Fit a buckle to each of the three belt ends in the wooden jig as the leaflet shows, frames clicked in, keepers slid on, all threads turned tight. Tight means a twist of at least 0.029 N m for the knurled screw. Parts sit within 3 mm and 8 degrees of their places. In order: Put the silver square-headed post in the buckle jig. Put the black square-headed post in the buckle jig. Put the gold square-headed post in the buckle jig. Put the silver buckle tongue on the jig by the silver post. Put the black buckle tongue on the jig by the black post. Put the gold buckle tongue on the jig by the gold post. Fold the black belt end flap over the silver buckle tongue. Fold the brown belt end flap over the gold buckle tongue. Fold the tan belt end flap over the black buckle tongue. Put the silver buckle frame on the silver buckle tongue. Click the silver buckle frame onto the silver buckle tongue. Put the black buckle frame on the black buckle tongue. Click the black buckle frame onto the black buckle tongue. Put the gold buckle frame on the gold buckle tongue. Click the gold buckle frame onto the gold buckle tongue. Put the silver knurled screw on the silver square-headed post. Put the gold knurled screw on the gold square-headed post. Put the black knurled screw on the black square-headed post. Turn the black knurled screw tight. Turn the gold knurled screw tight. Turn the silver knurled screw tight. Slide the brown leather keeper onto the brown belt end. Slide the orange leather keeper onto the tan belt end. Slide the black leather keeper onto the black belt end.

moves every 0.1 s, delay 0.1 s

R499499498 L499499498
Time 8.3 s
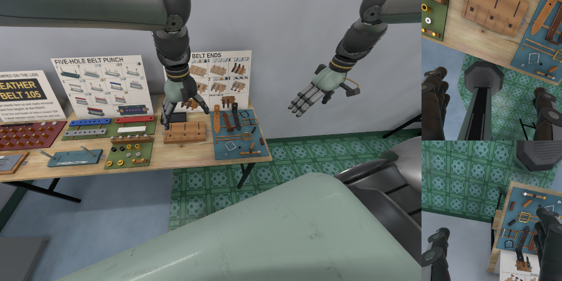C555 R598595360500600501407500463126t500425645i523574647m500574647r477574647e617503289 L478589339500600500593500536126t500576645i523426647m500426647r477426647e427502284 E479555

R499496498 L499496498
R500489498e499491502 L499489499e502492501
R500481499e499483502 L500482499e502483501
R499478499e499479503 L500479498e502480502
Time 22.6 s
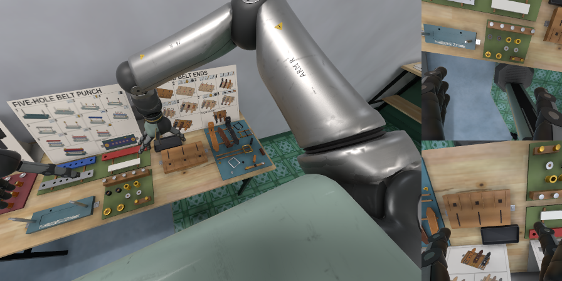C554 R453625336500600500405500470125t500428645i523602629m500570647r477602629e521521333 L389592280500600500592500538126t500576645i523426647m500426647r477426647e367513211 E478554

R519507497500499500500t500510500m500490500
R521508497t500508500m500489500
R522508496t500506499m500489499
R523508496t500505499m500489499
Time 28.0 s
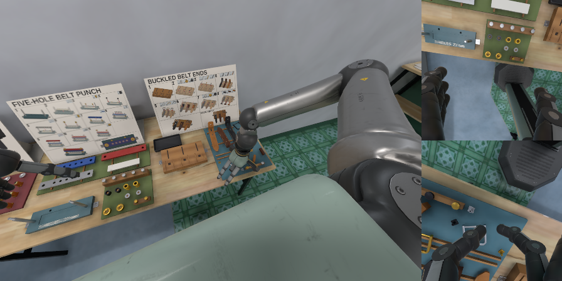C554 R532662327498600498434497425015t500482645i523603629m500515647r477603629e596553335 L389591280500600500592500538126t500576645i523426647m500426647r477426647e366513211 E478554

R512500502500465500500
R512499502500465500500e511505493 Le499499502
R512500503500466500500e511505493
R512502502500469500500e508501495
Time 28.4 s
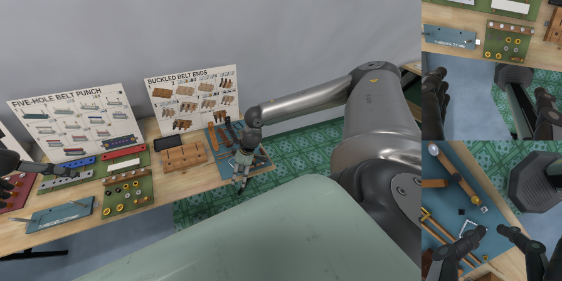C554 R537662328499600498481497402015t500482645i523603629m500515647r477603629e601554332 L389591281500600500592500538126t500576645i523426647m500426647r477426647e367513211 E478554

R510504501500473500500e504500497
R507507501500480500500
R504510501500487500500
R502507500500494500500
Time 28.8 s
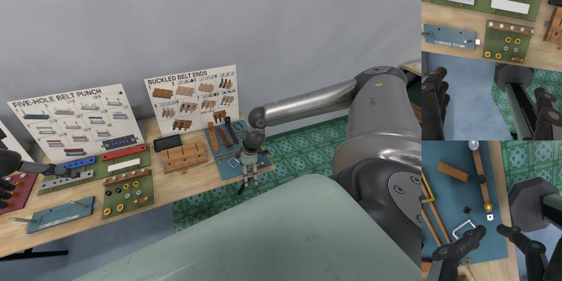C554 R541665329500600497521497402015t500482645i523603629m500515647r477603629e603555330 L389592281500600500592500538126t500576645i523426647m500426647r477426647e366514211 E478554

hold
hold
R501505499
R501511500
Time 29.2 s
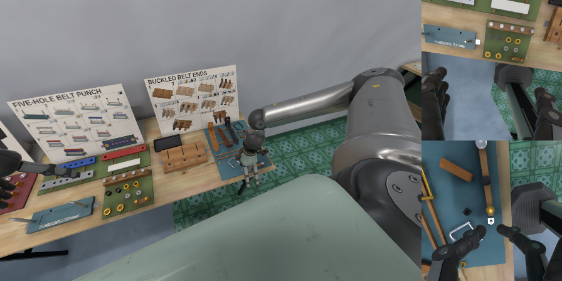C554 R541667329501600497526497404015t500482645i523603629m500515647r477603629e603556330 L389592281500600500592500538126t500576645i523426647m500426647r477426647e366514211 E478554

R501513500
R501510499
R501505499
hold
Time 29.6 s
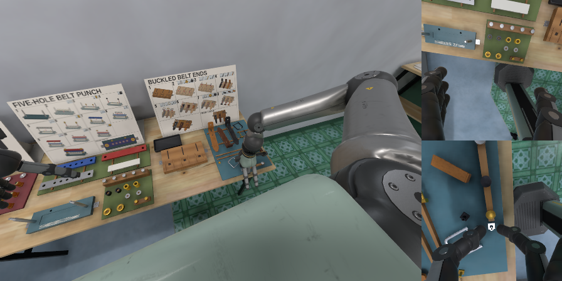C554 R541672329501600497526497404015t500482645i523603629m500515647r477603629e602558331 L389592281500600500592500538126t500576645i523426647m500426647r477426647e366514211 E478554

hold
hold
Rt500502500m500498500
Rt500506500m500495500
hold
